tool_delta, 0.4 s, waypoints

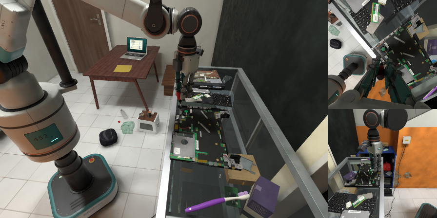R 78 342 537, 0 100 0, 53 0 -85, 20. Camera 1462, 0 63 78, 100 0 0

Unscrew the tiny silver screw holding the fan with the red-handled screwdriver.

R498499505499500500480
